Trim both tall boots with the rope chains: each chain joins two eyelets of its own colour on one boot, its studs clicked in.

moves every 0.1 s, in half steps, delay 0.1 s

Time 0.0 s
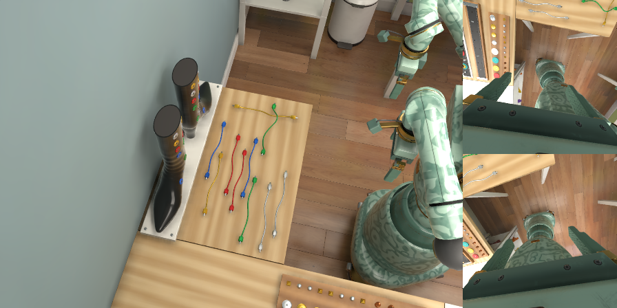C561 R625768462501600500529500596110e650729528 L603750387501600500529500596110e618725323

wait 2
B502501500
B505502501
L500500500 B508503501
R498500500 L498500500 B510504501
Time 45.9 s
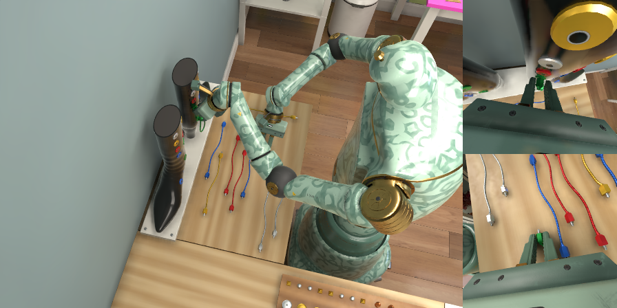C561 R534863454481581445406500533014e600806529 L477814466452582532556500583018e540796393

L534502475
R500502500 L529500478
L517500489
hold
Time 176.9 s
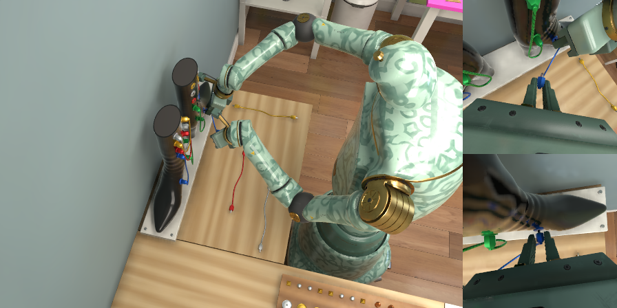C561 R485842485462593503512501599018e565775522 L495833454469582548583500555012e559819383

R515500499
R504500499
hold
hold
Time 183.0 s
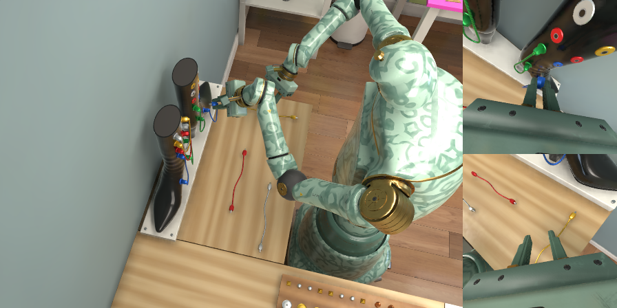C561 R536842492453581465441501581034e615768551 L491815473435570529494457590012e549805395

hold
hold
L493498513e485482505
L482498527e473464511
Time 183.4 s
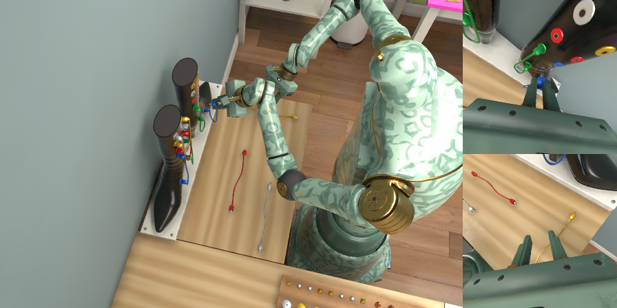C561 R536842492453581465441501581034e615768551 L491815473435570529494457590012e549805395

L473498537500500498500e471452518
L469498538e471444522
L472496525e477456513
L476496507
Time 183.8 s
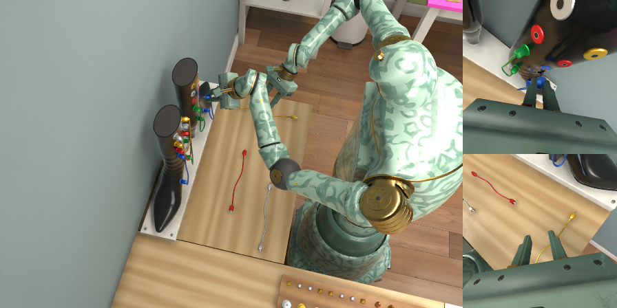C561 R536842492453581465441501581034e615768551 L485815481435571528493458590012e543795398

L478498497
L479498493
L479498493
L477500493
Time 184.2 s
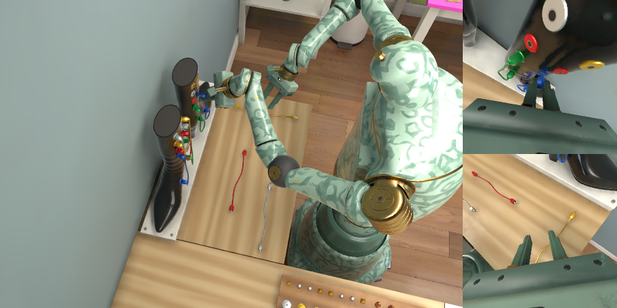C561 R536842492453581465441501581034e615768551 L482815481436571529494457590012e541792399

hold
L483500494
L493500496
L502498500
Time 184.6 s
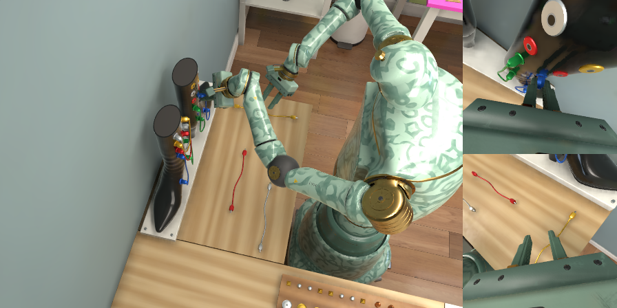C561 R536842492453581465441501581034e615768551 L481815481436571529494457590012e541791399

R498500500
L502498500
hold
hold
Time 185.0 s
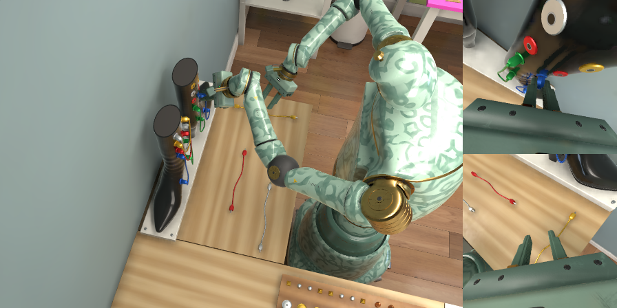C561 R535842492453581465441501581034e614768551 L481815481435571528493458590012e541791399

hold
hold
hold
L504498501
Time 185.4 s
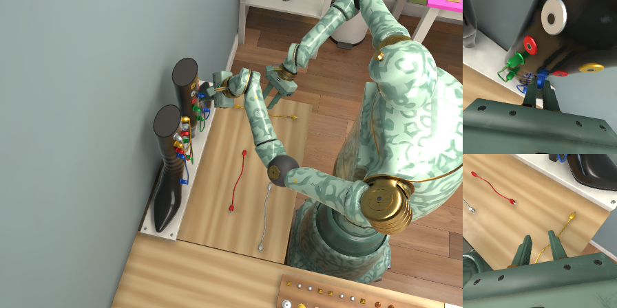C561 R535842492453581465441501581034e614768551 L481815481435571528493458590012e541791399

hold
hold
hold
hold
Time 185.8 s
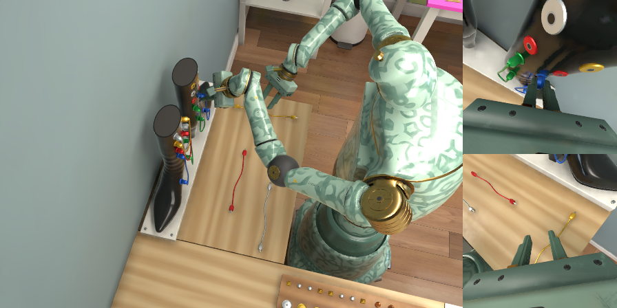C561 R535842492453581465441501581034e614768551 L481815481435571528493458590012e541791399

L495498497
L485500493
L481500492
L479500491
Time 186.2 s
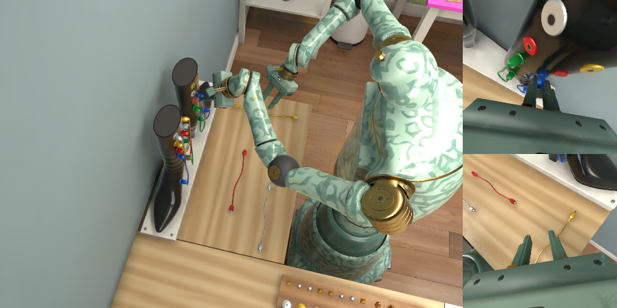C561 R536842492453581465441501581034e615768551 L481815481436571529494457590012e541791399

L479500491
hold
L491500496
L498500500
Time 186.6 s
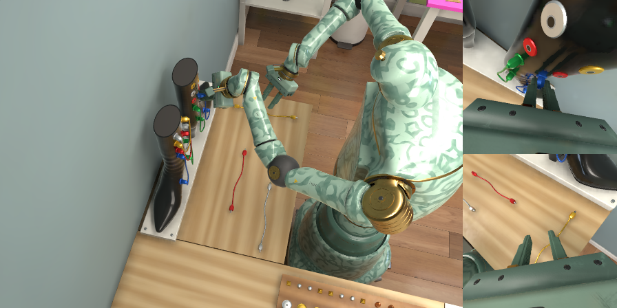C561 R536842492453581465441501581034e615768551 L481815481436571529494457590012e541791399

L500498500
hold
hold
hold
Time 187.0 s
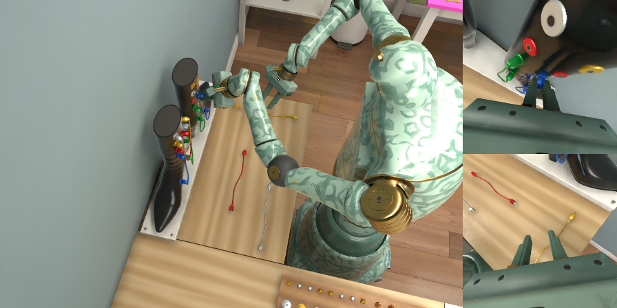C561 R535842492453581465441501581034e614768551 L481815481435571529493457590012e541791399

hold
hold
hold
hold
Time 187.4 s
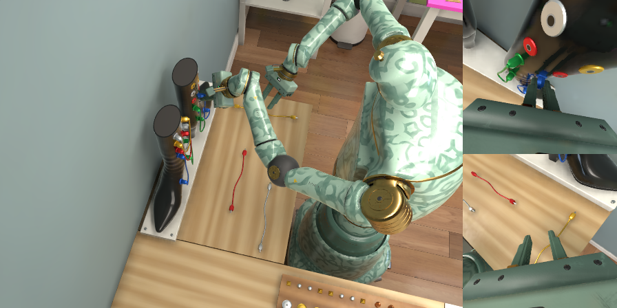C561 R536842492453581465441501581034e614768551 L481815481435571529493458590012e541791399

hold
hold
hold
L500498498500500500522
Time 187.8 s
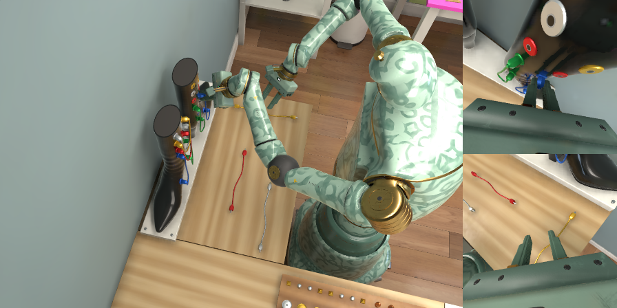C561 R536842492453581465441501581034e615768551 L481815481435571529493458590012e541791399

hold
hold
hold
hold
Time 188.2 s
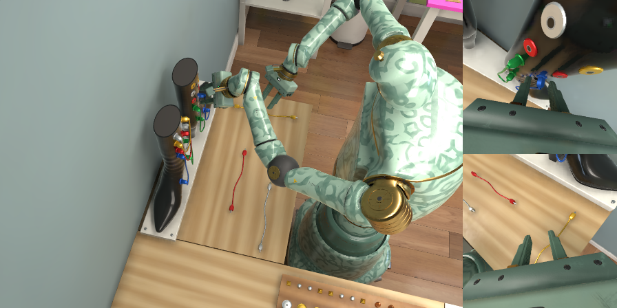C561 R536842492453581465441501581034e614768551 L481815481435571529493458590034e541791399

hold
L502500500
L512498501
L523494499498502502500
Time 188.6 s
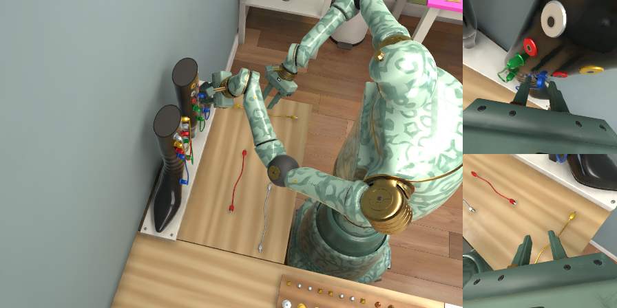C561 R536842492453581465441501581034e614768551 L481815481435571528493458590034e541791399

L535492491493510505500
R501500496 L542494476484520509500e497528469
R497500485500496500500 L533502452470538516500e481532438
R490500469500492500500 L518510428456556523500e468530411
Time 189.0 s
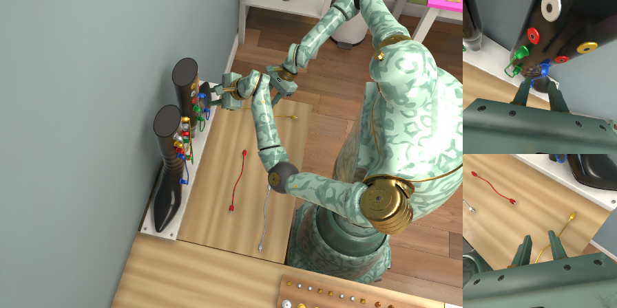C561 R536843492454581465440501580034e614768551 L489813478435570530506466594034e542796396

R480504442500488500500 L505516411447566529500e460518391
R473506416500482500500 L501518404442572532500e456500376
R469506399500478500500 L499518403441574534500e458484372
R464506392500476500500 L499520402441574536500e465472370
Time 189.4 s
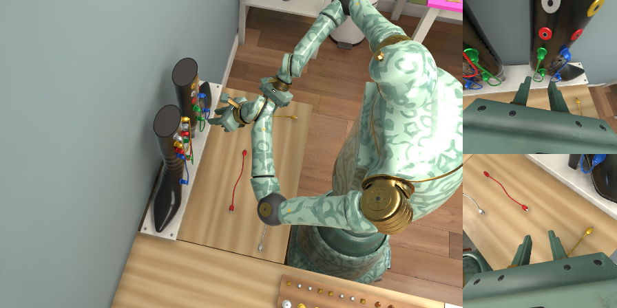C561 R531844477458581460432501573034e604772548 L490817459435568535556510582034e534800373

R465506390500476500500 L497518403442572539500e472462373
R465508388500476500500 L497518401442572541500
R465508388500476500500 L497518401442572541500
R465506388500476502500 L497516403442572541500
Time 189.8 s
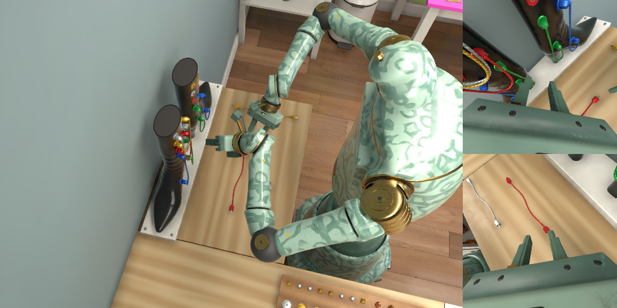C561 R523846453467582453419501559034e584778537 L490821438437565542577556529034e528793346

R465506388500476502500 L498514405444570543500
R465506390500476500500 L498514405445568545500
R465506390500476500500e430504407 L498516405445568547500
R465508390500476502500 L500516408445568547500
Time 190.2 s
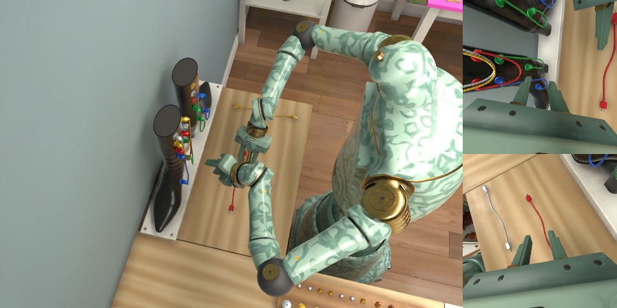C561 R515847428476582447410501543034e566782520 L489825417439563548551578463034e531782322

R464510394500476502500 L500516408446568550500e542446419
R468516401500478500500 L500514408448568550500e547446426
R475524425500484500500 L502514408448566552500
R482530451500490502500 L503516411447566554500
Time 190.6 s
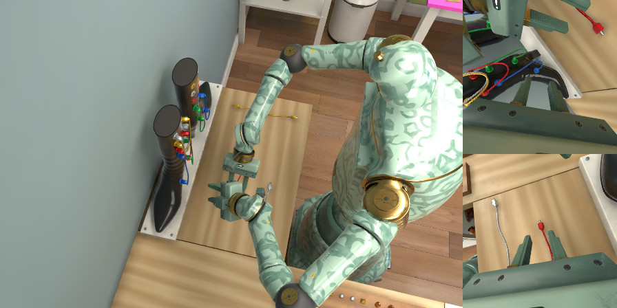C561 R508850405486581444404501527034e555784497 L489828396442561554493562422034e540770304

R491526477500494502500 L503516411449566554500
R497518495 L502516415452562553500
L503514429462552545500
R500502502 L503510447472540535500
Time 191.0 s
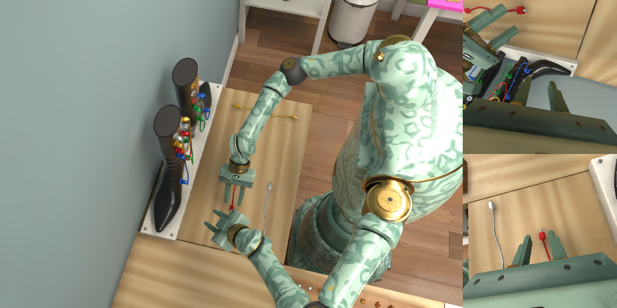C561 R506855400487581443403501523034e554789487 L490832377445558559437518424034e552763292

L501506469483524521500
L501502488492510508500
L500500498
hold
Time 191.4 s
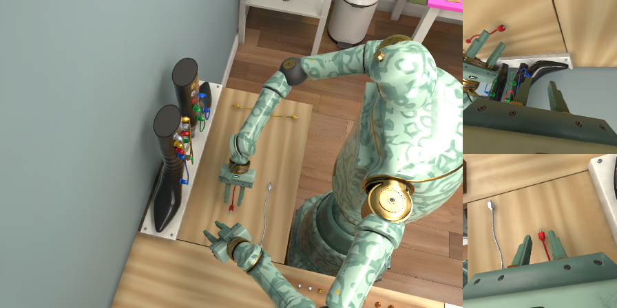C561 R506856401487581443403500523034e554789487 L490833371446558562425501434034e556761289

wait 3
L500498500
hold
L500500500
L500500500
hold
hold
R500514498
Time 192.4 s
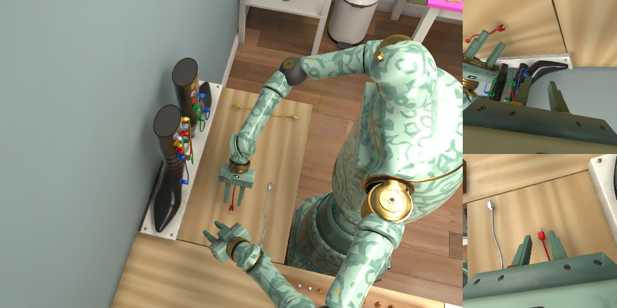C561 R506856401487581443403500523034e554789488 L490833371446558562425501434034e556761290

R499528494500498500500
R498534491
R497530493500498500500
R500520498
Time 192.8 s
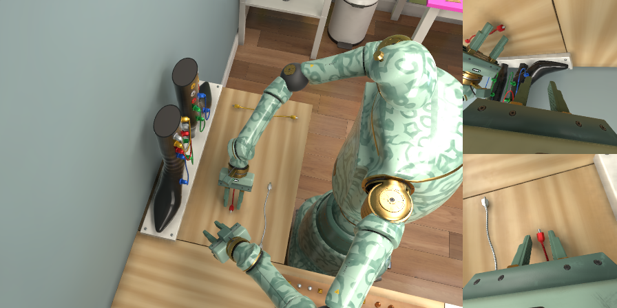C561 R506862399488581443402501522034e555792484 L490833371446558562425501434034e556761290

hold
hold
hold
R500498500500500500466 L500500500500500502526
hold
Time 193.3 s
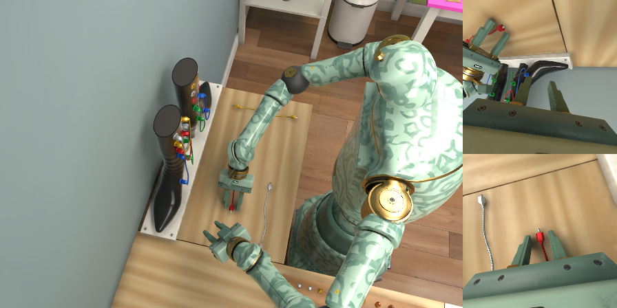C561 R505863399488581443402501522034e556794483 L490833371446558562425501434034e556761290

hold
L502498500
hold
hold
R501490504
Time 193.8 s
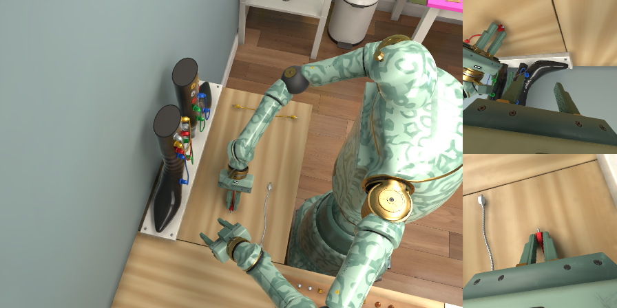C561 R505863399488581443402501522014e556794483 L490833371446557562425500434060e556761289

R503476513500502500500
R507458532500512500500
R511440552500524500500
R514428567500536500500
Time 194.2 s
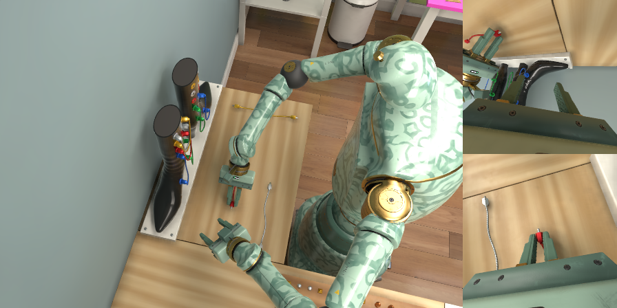C561 R506858403485581444403500526014e555790489 L490833371446557562425500434060e556761289

R514422577500548500500
R515420581500554498500
R517420583500556498500
R516420587500558500500 L504500509
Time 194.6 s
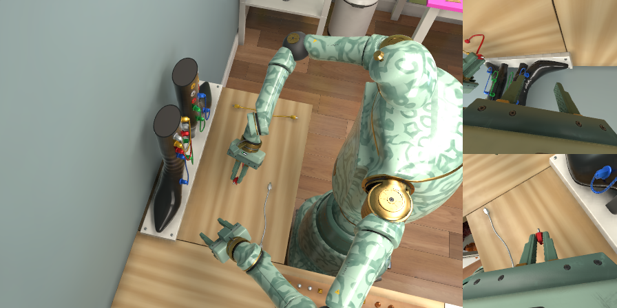C561 R509842419468582452417501556014e558779508 L490833371446557562425500434060e556761289

R515424591500560500500 L512502527
R514430593500560500500 L523504554
R516438596500558500500e529458547 L533508581
R513444591500554500500 L540510599
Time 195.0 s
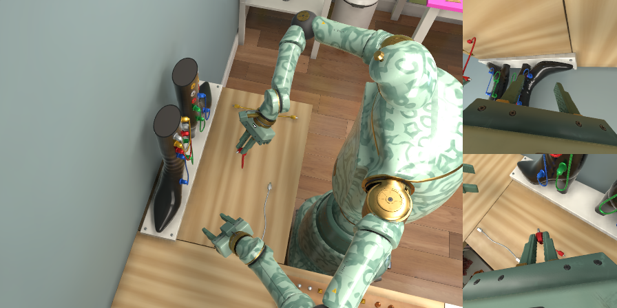C561 R513826438451582469449501586014e565772523 L492834378446557562425500434060e554763291

R512452576502544498500 L544510606
R507456553502532498500 L544510606
R504462528500518500500 L544510606e438538577
R502466511 L546512608
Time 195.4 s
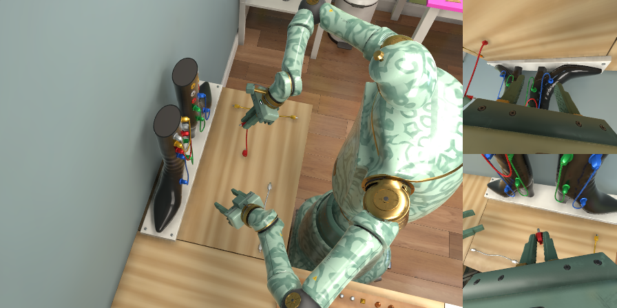C561 R515815454444582487479501598014e569763530 L501836400446557561425500434060e542772303

R501466504 L545510610
R500458502 L546510608
R499446504502502500500 L546510608
R498434508500504500500 L544510606
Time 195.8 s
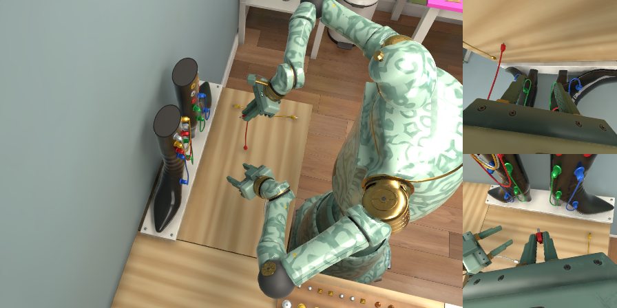C561 R516807456443582489482501598014e570758531 L511839424446557562425500434060e531782323

R496424507500504498500 L543510604
R495430505500504498500 L528508596
R494448499500504500500 L508506586
R493470496 L492502572
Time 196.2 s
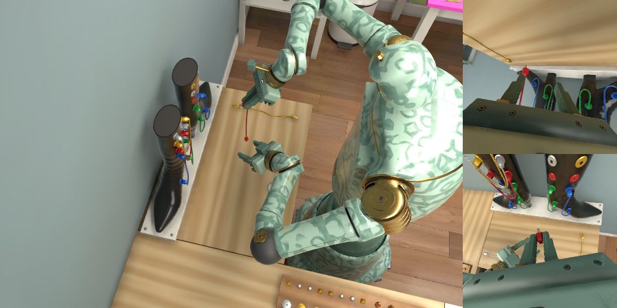C561 R515792457444582491485501599014e570748531 L519841447446557561425500434060e528792346

R493486496500504500500 L485500558
R495496497 L494498546e496492544
R497500497 L512496537
R498500500500502502500 L521494527
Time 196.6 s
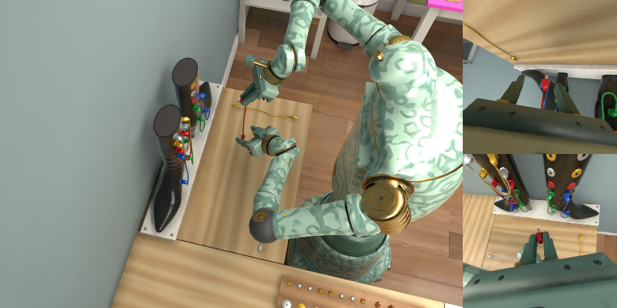C561 R513788457444582492487501599014e569745529 L518841461446557561425501434060e527793360

L515496514
L507498506
hold
hold
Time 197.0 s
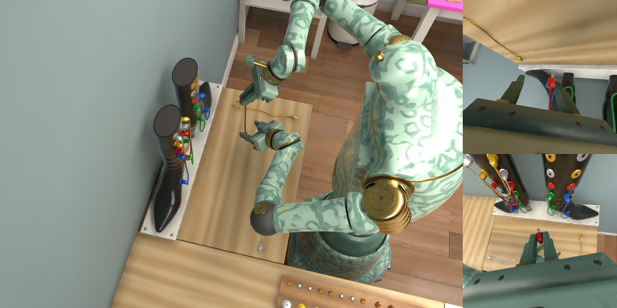C561 R513788457443582492488501599014e569745529 L521841465446557561425500434060e528794364

hold
hold
hold
hold
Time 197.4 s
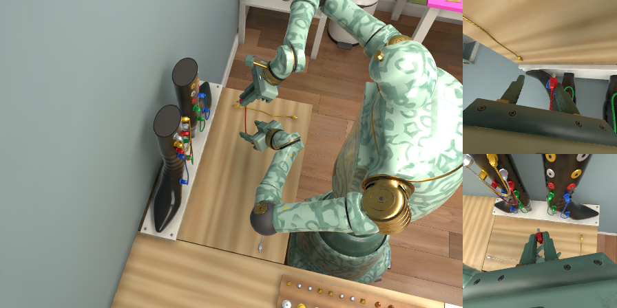C561 R513788457443582492488501599014e569745529 L521841465446557562425500434060e528794364

hold
L502500498500500500460
L502500498500500500460
L500500500500500500460
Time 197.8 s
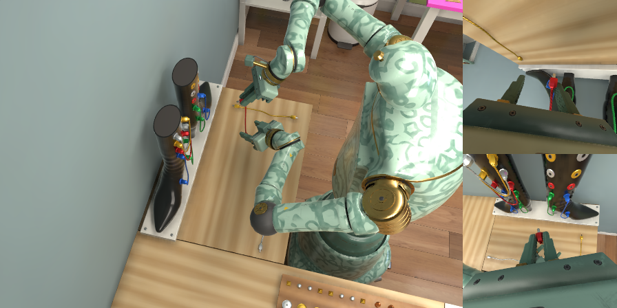C561 R513788457443582492488501599014e569745529 L521841465446557562425500434046e528794364

L500498500500500500480
hold
hold
hold
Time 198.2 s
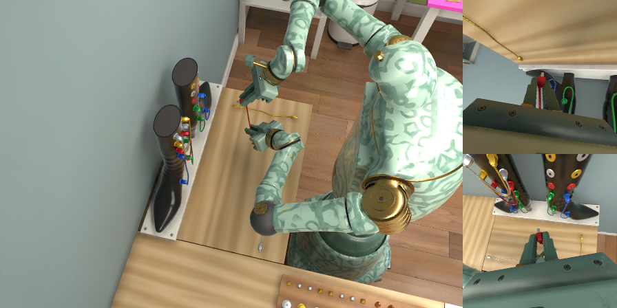C561 R513788457443582492488501599014e569745529 L521841465446557562425500434012e528794364

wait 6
R497500503 L497494497506494491500
R494502509 L493488496513486480500
R488504518 L485478493522472466500
R482508527 L476468489531458453500
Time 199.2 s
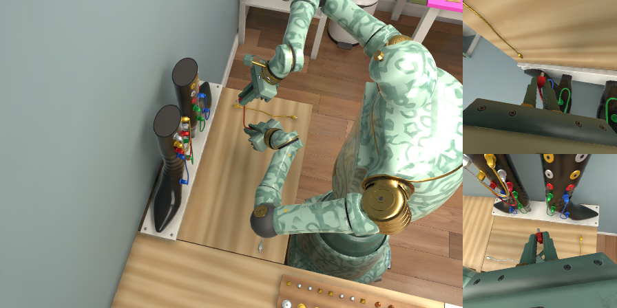C561 R512788458443582492488501599014e570746530 L520839465447559561431513428012e528794363

R479510532 L472462486537450445500
R476510534 L471458483540446439500
R476510534 L472458486540442437500
R476512536 L472458486538440439500
